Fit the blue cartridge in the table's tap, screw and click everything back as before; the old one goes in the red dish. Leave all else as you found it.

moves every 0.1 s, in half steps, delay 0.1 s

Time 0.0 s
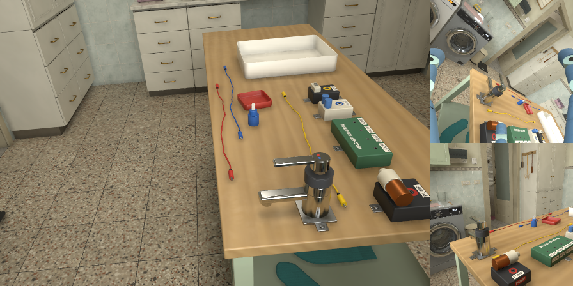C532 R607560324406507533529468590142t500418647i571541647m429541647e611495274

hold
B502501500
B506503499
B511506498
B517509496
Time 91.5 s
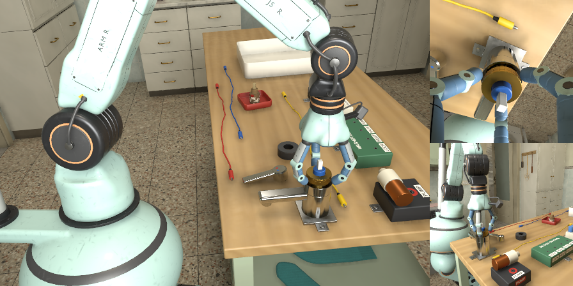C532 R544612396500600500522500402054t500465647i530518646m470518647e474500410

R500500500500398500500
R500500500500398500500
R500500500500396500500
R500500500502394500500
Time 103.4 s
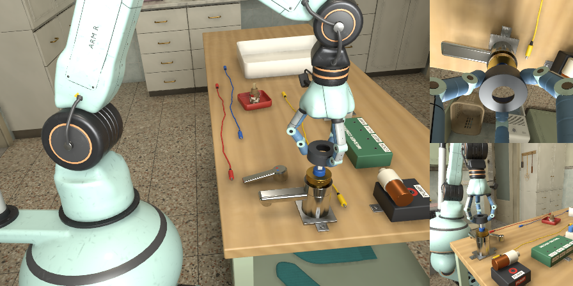C532 R544601396500600500596500473049t500470644i529517646m470518646e468497410

R498538502
R500532502
R500522500
R500518500
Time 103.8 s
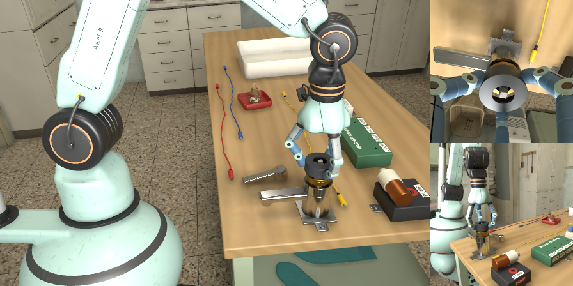C532 R544608397500600500596500473049t500470644i529517646m470518646e471499410

R498520500
R500522500
R500520500
R500512500
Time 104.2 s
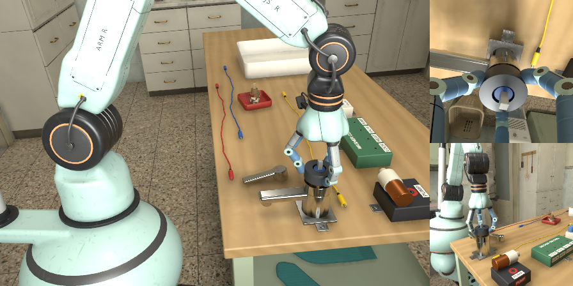C532 R544612396500600500596500473049t500470644i529517646m470518646e473500410

hold
hold
R498514500
R498522500
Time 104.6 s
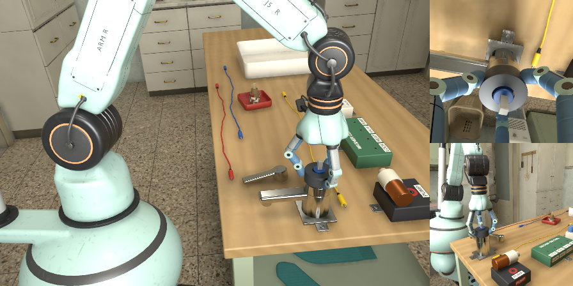C532 R544612396501600500596499473049t500470644i529517645m471518645e473500410

R498530500t500542473i449470454m550469456
R500538502
R498538502
R498534500
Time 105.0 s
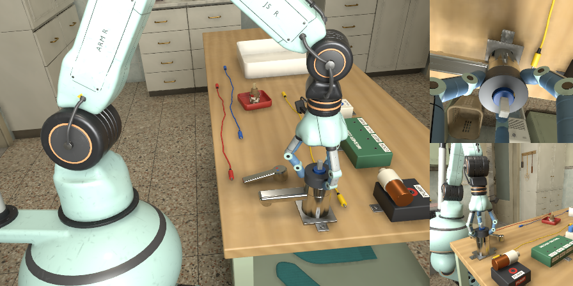C532 R544613397502600500596498474049t500471644i529517645m470519644e474500410

R500520500
R500506500
R500498500
R500492502
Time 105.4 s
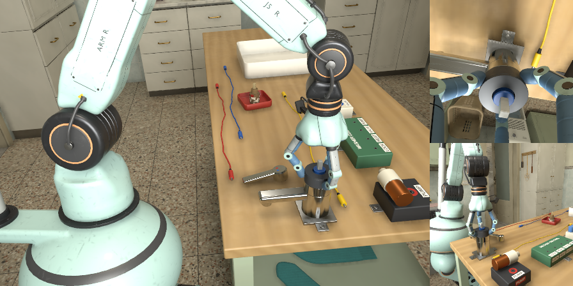C532 R544613396501600500596499474049t500471644i529517645m470518645e474500410

R498490502
hold
hold
R498496500t500523490i469482484m532481485
R498494500t500499500i499500500m501500500
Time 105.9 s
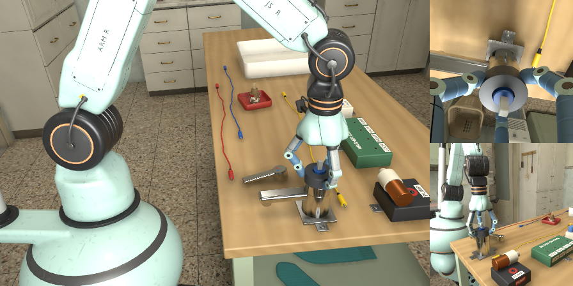C532 R544613396501600500596499474049t500470644i529517646m470518645e473500410

R498478500t500498500i501501500m499501500
R500458502t500496500i503501500m497501500
R498430504500494500500
R494420510500486498500t500497500i502501500
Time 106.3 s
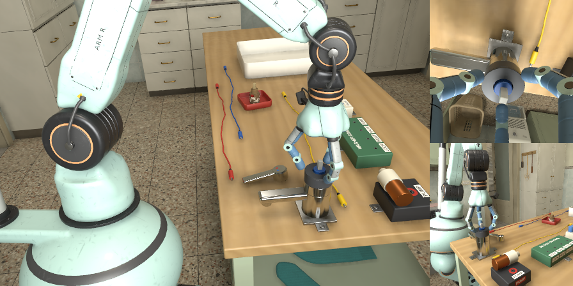C532 R543604397501600500597499475056t500466644i532519646m467520646e469498411

R487444524500468496500t500496501i502501500
R479474539500450494500t500495501i502501500m499500500
R476492545498442492500t500496502m499500501
R474498545496440492500t500497501i502501500
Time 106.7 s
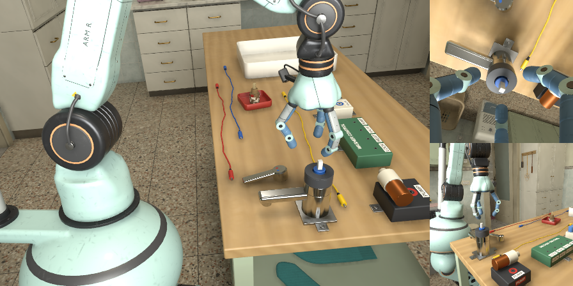C532 R539596406506600500599494514063t500461646i534520646m466520646e459494414

R474500545496440492500
R474500545496440492500m499500500
R474502543496442492500
R474504545494440492500
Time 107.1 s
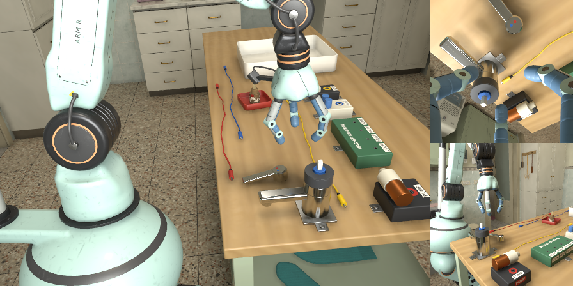C532 R533596416513599500581489557064t500460646i535520646m465520647e450492416

R474508545492440492500
R474518543492442492500
R477544539492448492500
R481568531494460494500
